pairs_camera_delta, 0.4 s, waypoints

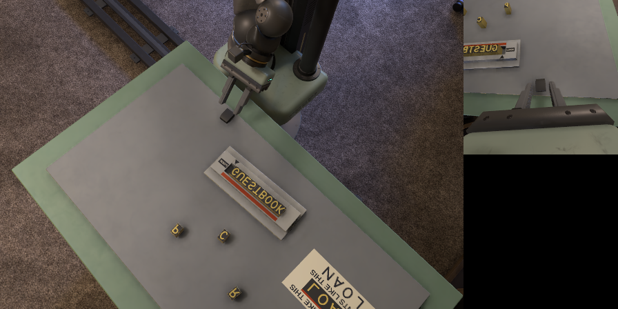R -2 -120 944, -40 73 55, -77 -60 23, 34. Base. Camera 1747, 0 -37 -93

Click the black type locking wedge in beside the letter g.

position x=+1 y=+11 z=+25 rotation rx=+0.0 ry=+0.2 rz=+0.5 | base forward=+0 left=+0 turn_left=+0.0
